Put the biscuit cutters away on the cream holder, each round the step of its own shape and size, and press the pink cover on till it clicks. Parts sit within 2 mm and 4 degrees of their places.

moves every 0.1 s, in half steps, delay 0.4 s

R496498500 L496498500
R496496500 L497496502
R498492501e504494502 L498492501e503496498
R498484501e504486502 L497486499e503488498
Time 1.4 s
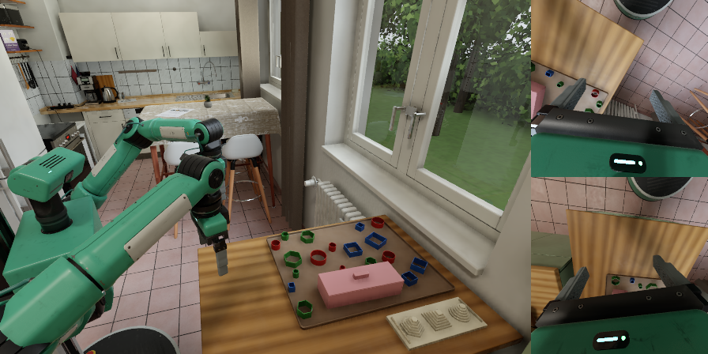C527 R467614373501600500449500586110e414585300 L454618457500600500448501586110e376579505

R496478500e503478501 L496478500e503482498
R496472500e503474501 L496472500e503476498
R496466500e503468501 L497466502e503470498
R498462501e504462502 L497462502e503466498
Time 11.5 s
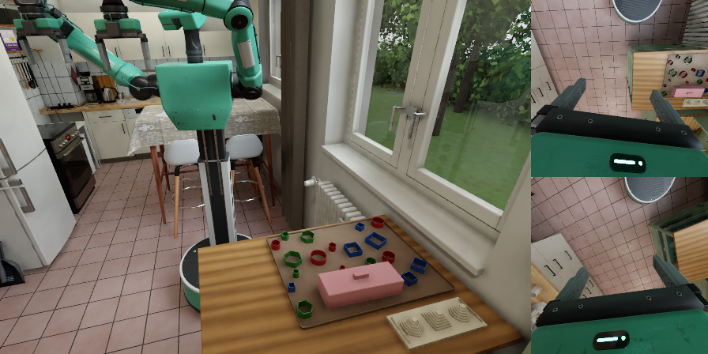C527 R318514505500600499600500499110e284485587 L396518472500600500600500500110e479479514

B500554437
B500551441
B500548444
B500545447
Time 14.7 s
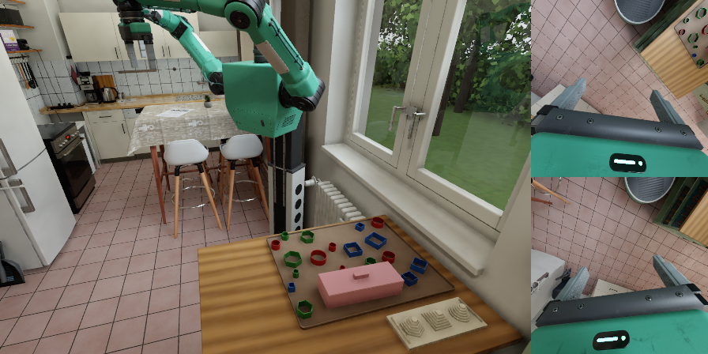C527 R362514572500600500575500433110e390485657 L398520495499600502577502437110e489480471

L500538477516474504500e502552450
L501542474518472503500e505558446
L504546472520468502500e511564444
L506548468523464503500e516572441
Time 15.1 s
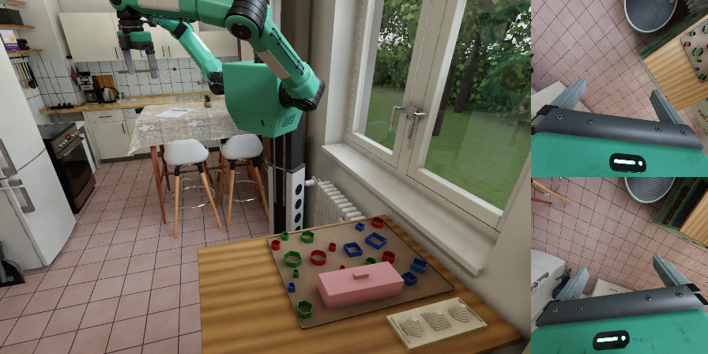C527 R362514571500600500575500434110e390485657 L398525491496599511585509447110e489487462

L508552467524462502500e520578441
L510554466526460501500e524584443
L512558462528456500500e530590445
L513560460528452497500e537592450
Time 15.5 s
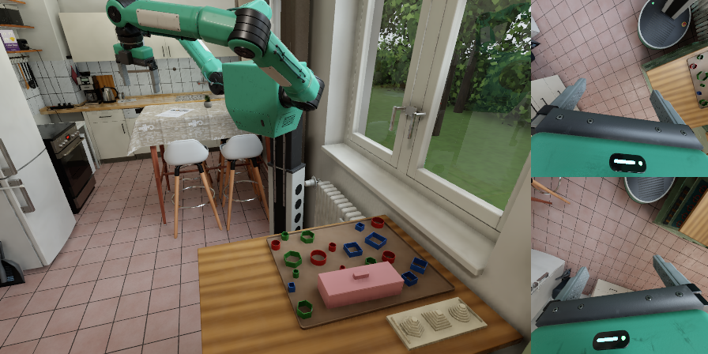C527 R362514572500600500575500434110e390485657 L397535485490597523594517469110e492499450

L516562457530450496500e542598454
L523562456532448495500e551604457
L528566453534446494500e557606463
L533568450534444491500e564604471
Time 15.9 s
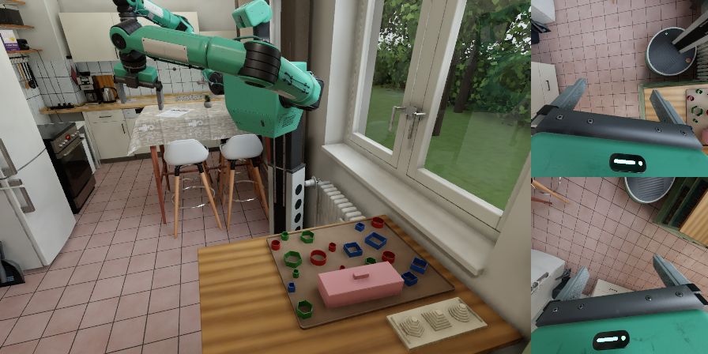C527 R362514572500600500575500434110e390485657 L398548477480591537598520504110e499517437

Re499502494 L536570448534442491500e571602478
L541568447534442491500e578598486
L548570448535442488500e583594494
L557572447537440487500e592586501
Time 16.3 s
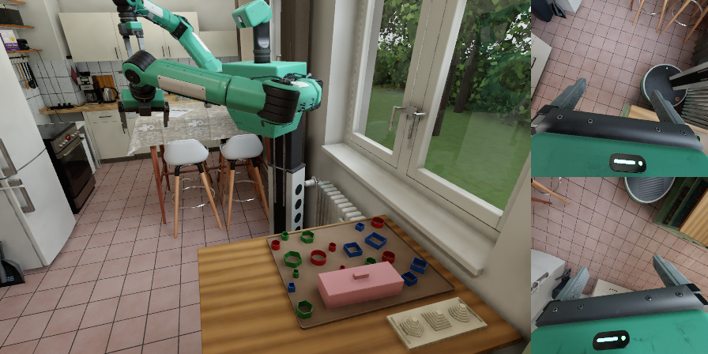C527 R362514572500600500575500434110e390485657 L402562466467581548588509546110e511539427

L561572447536438486500e598582508
L567568448536440486500e594572516
L572568449536440486500e599562522
L576562452534442487500e600550526
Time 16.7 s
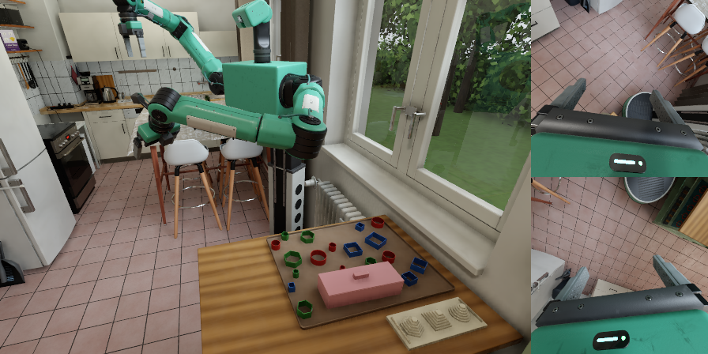C527 R362514571500600500575500434110e390485657 L411578454451571550559485580110e528561423

L581560456531444486500e597540530
L588564461529446482500e600528533
L600574465527446479500e600514538
L615586470524450474500e600496538
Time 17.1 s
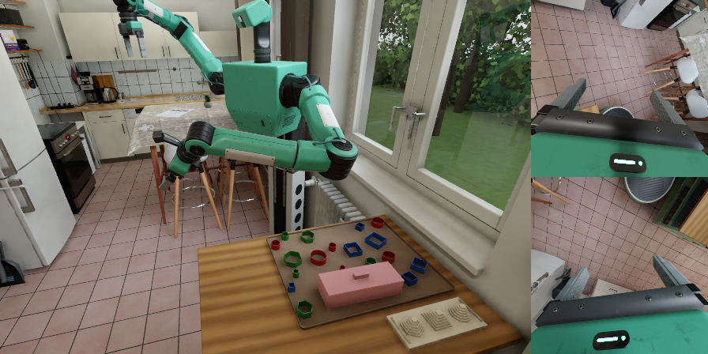C527 R362514571500600500575500434110e390485657 L425594442436565542514457589110e551577426

L629596478520454467500e595484538
L638596485517458462500e591474539
L642590492516460460500e583462537
L640578500514462461500e572454534
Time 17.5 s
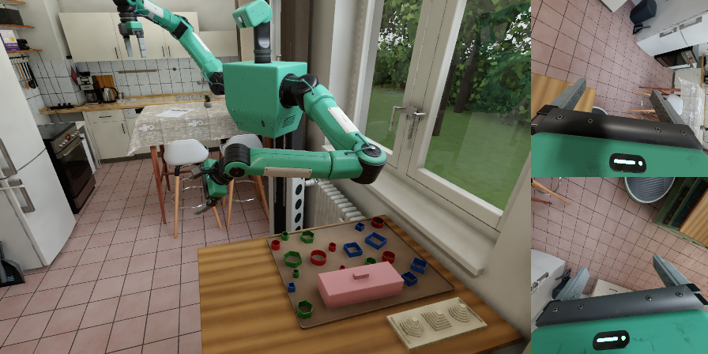C527 R362514571500600500575500434110e390485657 L445609432430566527471439573110e575583434

L637566506511462463500e563446532
L630554510507466465500e554442528
L624544512505470466500e543446525
L615532513504472467500
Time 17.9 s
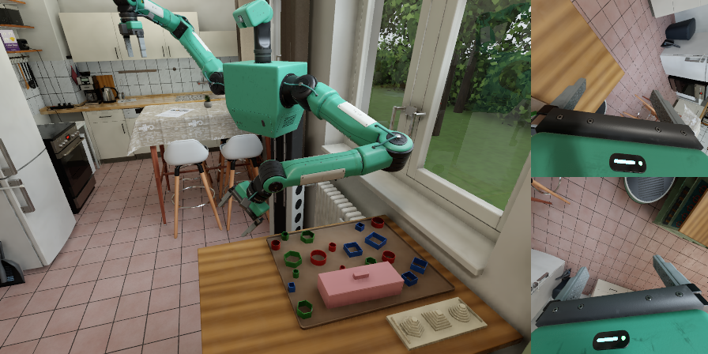C527 R362514571500600500575500434110e390485657 L474631428442580515434443548110e596576443

L604524514503474470500
L595518515502476473500
L585512514500480477500
L579506515498482478500
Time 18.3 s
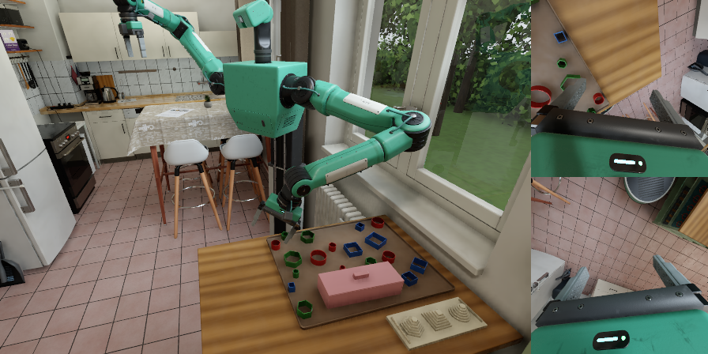C527 R362514571500600500575500434110e390485657 L503644430462592508411462524110e609563449

L569502514499484479500
L557500513499486482500e502460503
L548500511498488485500e497462499
L541498510500492488500
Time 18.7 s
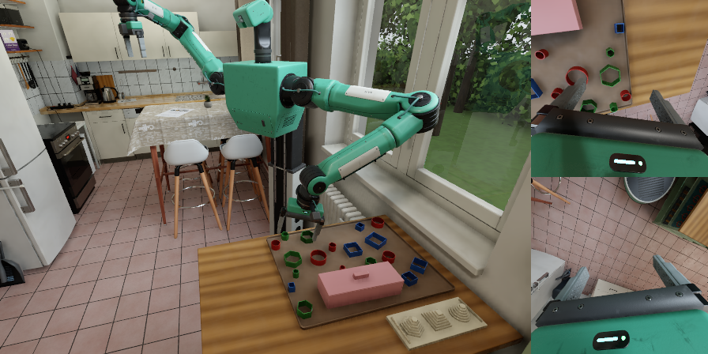C527 R362514571500600500575500434110e390485657 L525648432481598504402480506110e614550453

L532496506499494491500
L523496507498496492500
L518496506499496494500
L509498504
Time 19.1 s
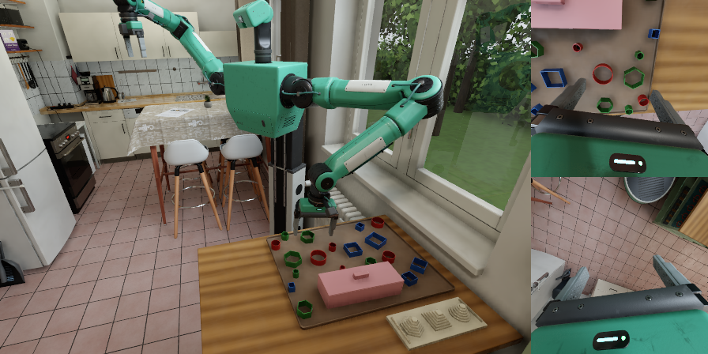C527 R362514571500600500575500434110e390485657 L538649435494600501400494494110e614540454

hold
hold
L501498502
hold
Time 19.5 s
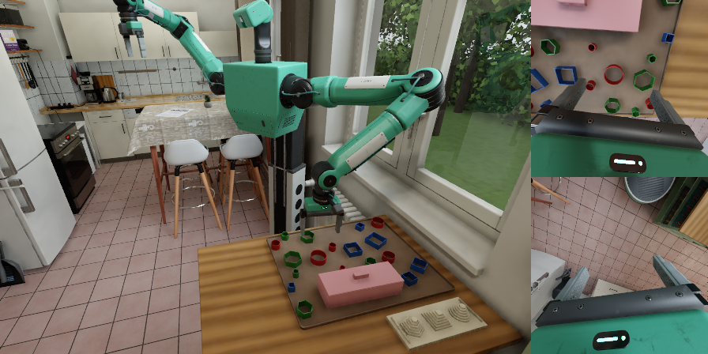C527 R362514571500600500575500434110e390485657 L544648436500600500400500491110e614536454

hold
L502496503
hold
hold
L471498487500500500460
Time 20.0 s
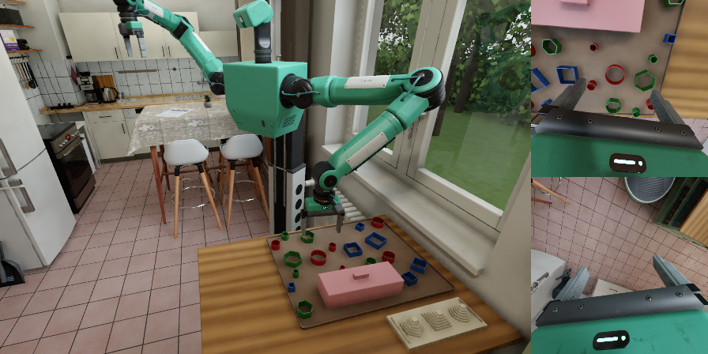C527 R362514571500600500575500434110e390485657 L544648436500600500400500490110e614536454

L441500472500500500460
L427512464500500500460
L425528461500500500460
L439556469498500501465
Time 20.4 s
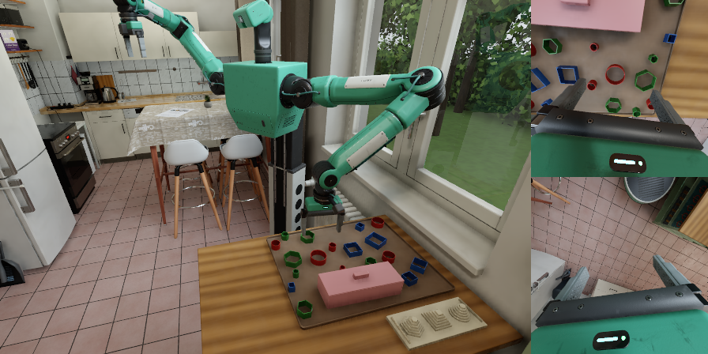C527 R362514571500600500575500434110e390485657 L543648435500600500400500490110e614535454

L458580481
L477592493
L489592497
L498576501
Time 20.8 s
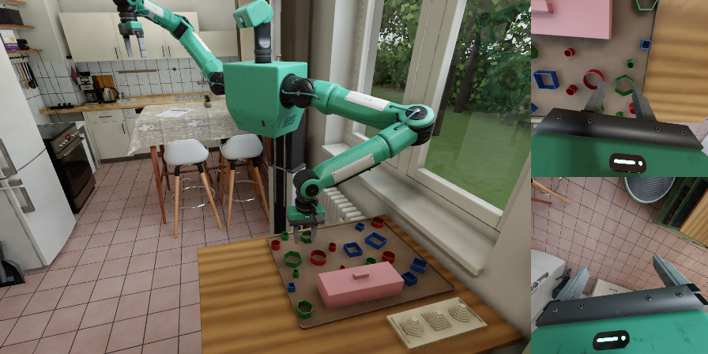C527 R362514571500600500575500434110e390485657 L527653427500600501400500490035e612561452

L501554502
L501528502
hold
hold
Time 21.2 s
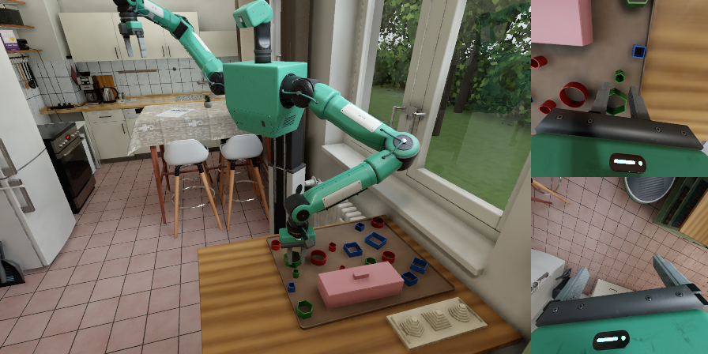C527 R362514571500600500575500434110e390485657 L522673425500600501400500490032e605582453

hold
L503512501500502500500
L503526501
L501526502
L501520502
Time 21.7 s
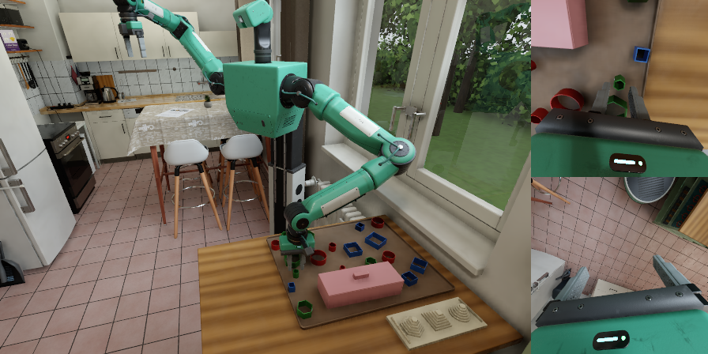C527 R362514571500600500575500434110e390485657 L522678425500600500400500490032e604587454

L501512502
L501504502
hold
L501500502500500500481
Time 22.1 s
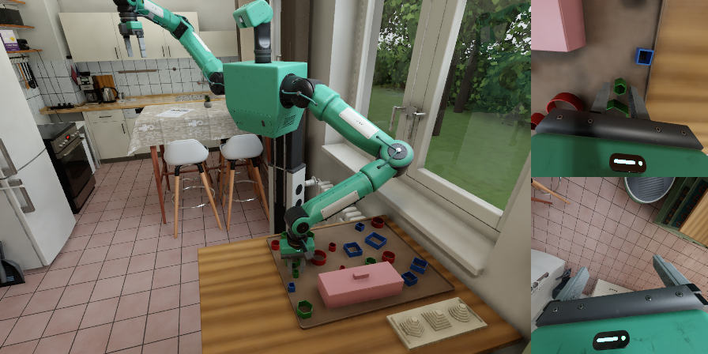C527 R362514571500600500575500434110e390485657 L523683425500600500400500491032e603590454

hold
hold
hold
L503492501
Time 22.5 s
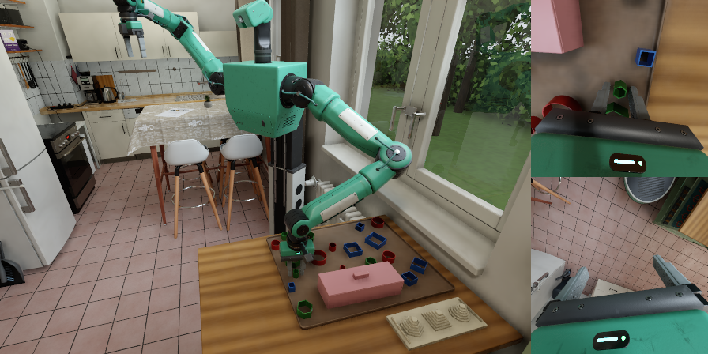C527 R362514571500600500575500434110e390485657 L523685425500600500400500491032e602591455

L506466499
L513438499
L533424497500498500500
L553424491500496500500
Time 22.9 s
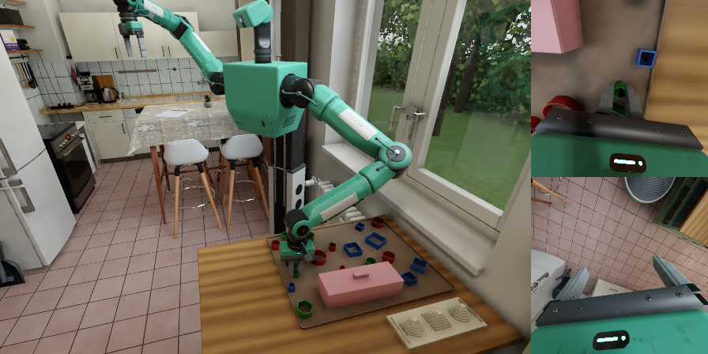C527 R362514571500600500575500434110e390485657 L523685425500600500400500491019e602591455

L571434485500496500500
L584448480500496500500
L589462474500496500500
L590474471502496499500
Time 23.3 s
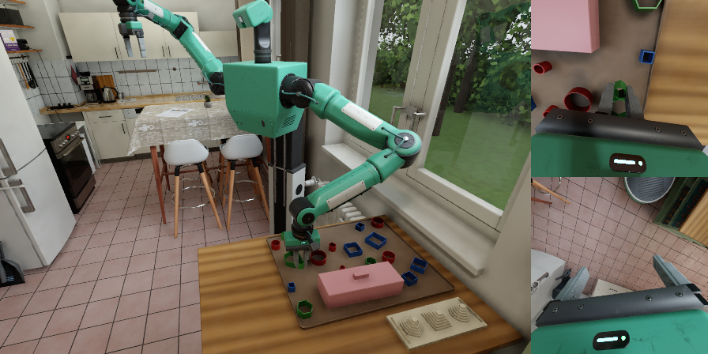C527 R362514571500600500575500434110e390485657 L528671424500600500400500490019e607581453

L593484465502494499500
L591490461500494500500
L590494455500496500500
L588498452500496500500
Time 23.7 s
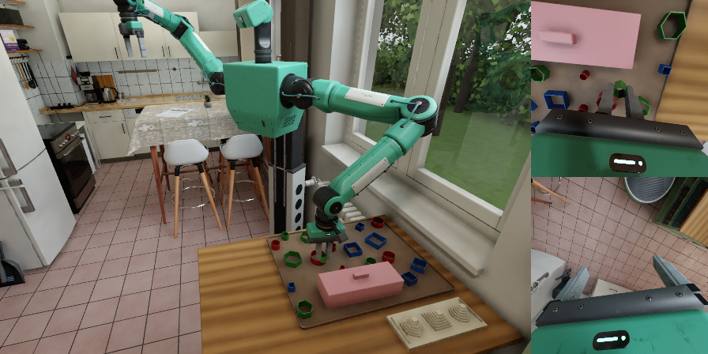C527 R362514571500600500575500434110e390485657 L546661418500600499401500487019e614555453

L585500447499496498500
L582500442499496498500
L578502439500494500500
L574504437
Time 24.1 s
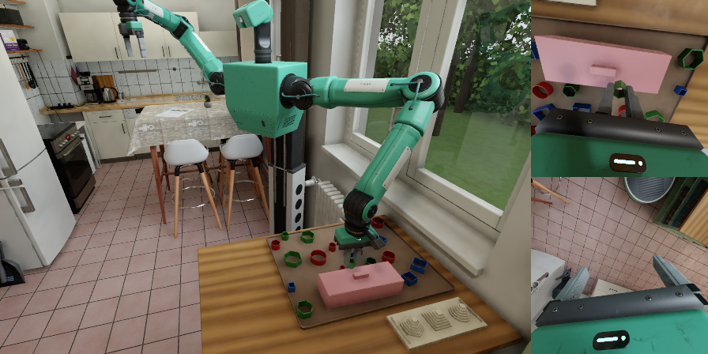C527 R362514571500600500575500433110e390485657 L566659409500600500401500483019e614539453

L569508433499496498500
L565514430499494498500
L559524432
L551534437497496499500
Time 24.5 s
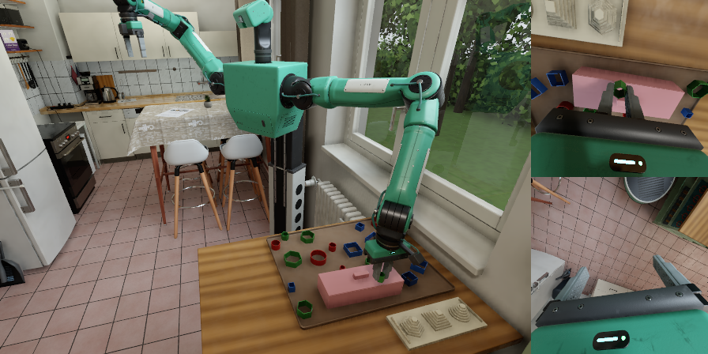C527 R362514571500600500575500434110e390485657 L584660395500600500402500479019e614539453

L532544460
L512542486
L502524499499500498500
hold
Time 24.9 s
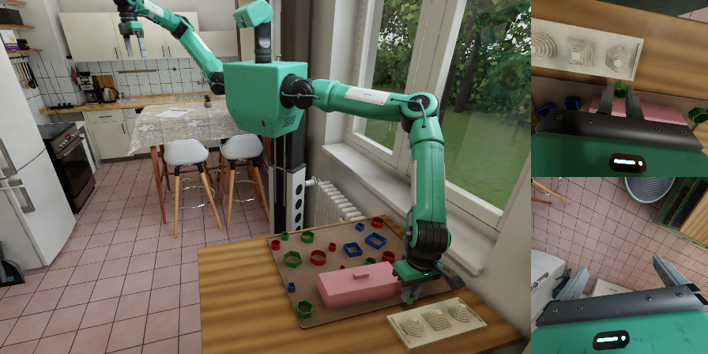C527 R362514571500600500575500434110e390485657 L598665379499600501403500476019e614553453

hold
hold
hold
hold
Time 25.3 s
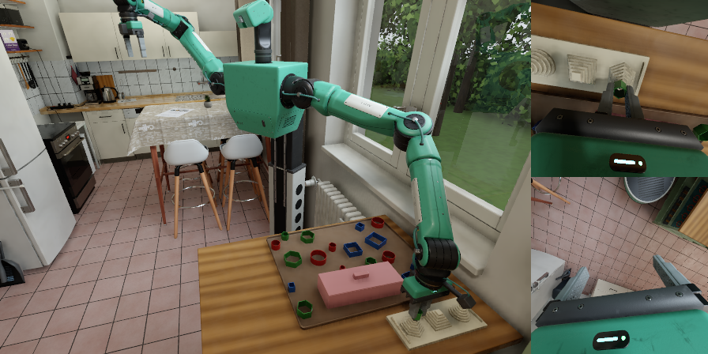C527 R362514571500600500575500434110e390485657 L601672375500600500403500475019e611566453

L498498501
hold
hold
hold
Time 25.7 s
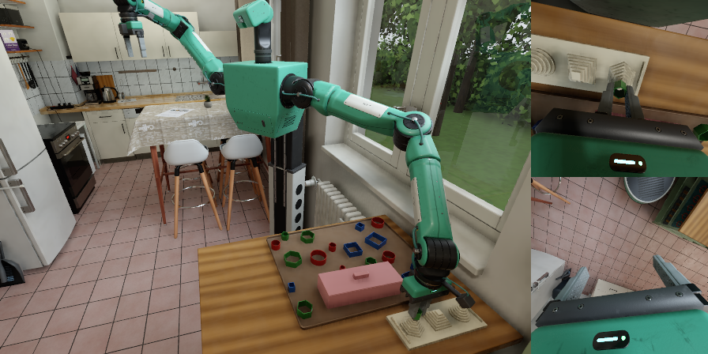C527 R362514571500600500575500434110e390485657 L601672375500600500403500475019e611566453

L497500502
L496506500500498500500
L498510501
L499508503
L499506503
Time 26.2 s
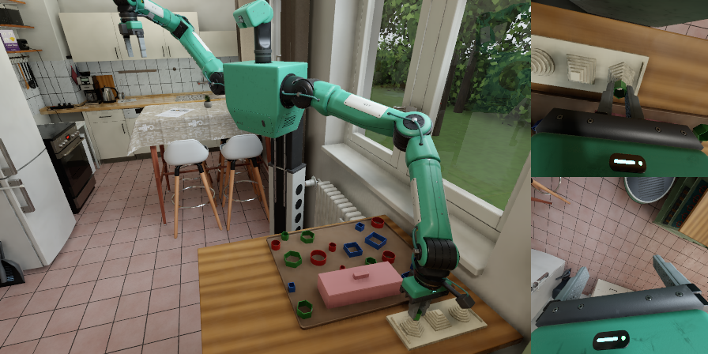C527 R362514571500600500575500434110e390485657 L600672375500600500403500475019e611567453

L499504503
L499502503
hold
hold
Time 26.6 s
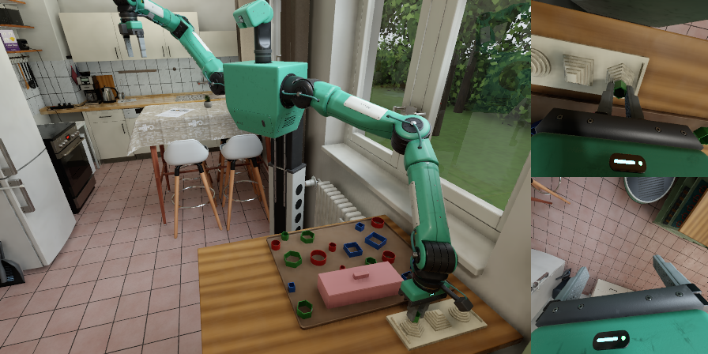C527 R362514571500600500575500434110e390485657 L600675375500600500403500474019e610569452

L499498503500500500510
hold
hold
hold
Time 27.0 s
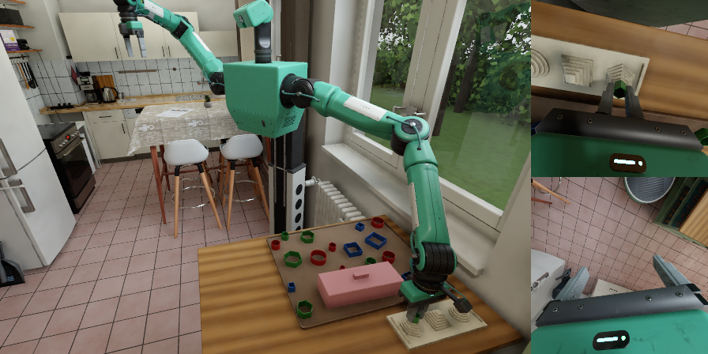C527 R362514571500600500575500434110e390485657 L600675375500600500403500474019e610570452

L502490503
L498466504
L488444507
L459452520500502500500
L426478535500504500503
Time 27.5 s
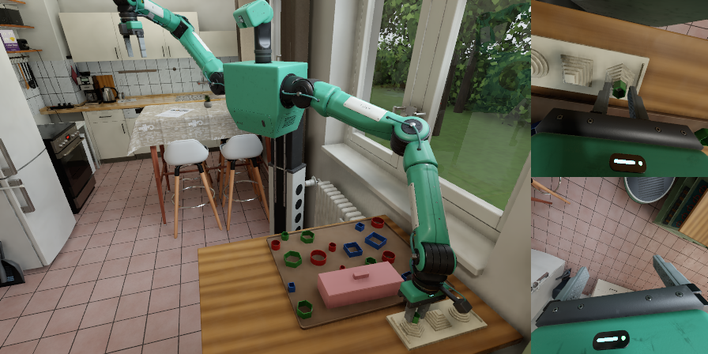C527 R362514571500600500575500434110e390485657 L600675375500600500403500474029e610570452

L408494541
L406498542500502500500
L408498541500504500500
L410498540501504502500
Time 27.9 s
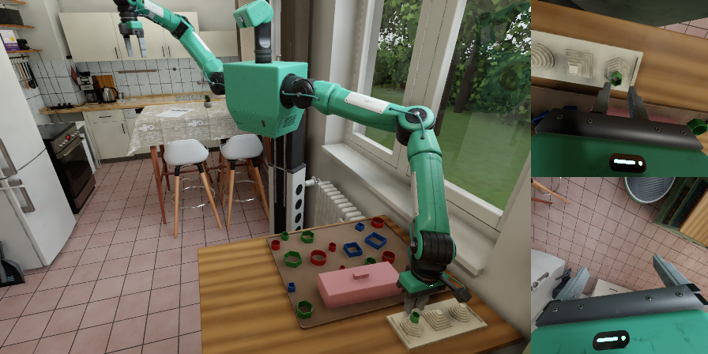C527 R363514571499600500575500434110e390485657 L596667376500600500403500475029e612561453

L408498541501504502500
L408498541
L410498540498502501500
L409498539498504501500
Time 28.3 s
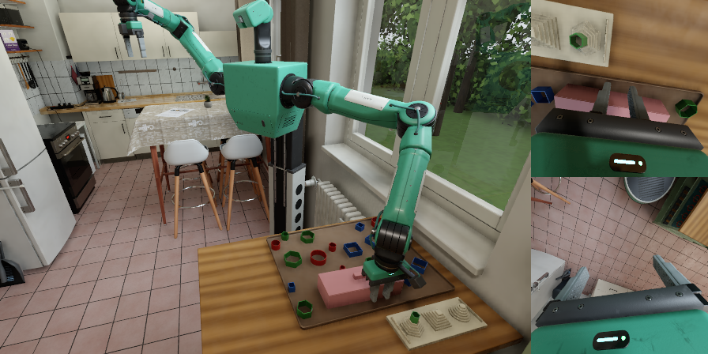C527 R362514571500600500575500434110e390485657 L575667385501600500403501477032e613559452

L408500541
L408504541501504502500
L410508540
L410512540500504500500
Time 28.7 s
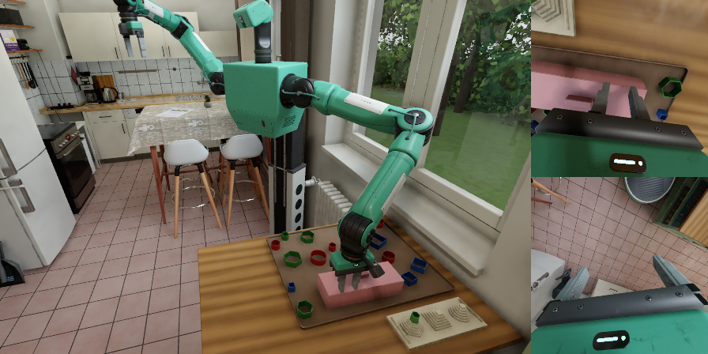C527 R362514571500600500575500434110e390485657 L555667394500600500402500480032e611564452

L414522540
L424532536500502500500
L449538524500502500500
L477538512
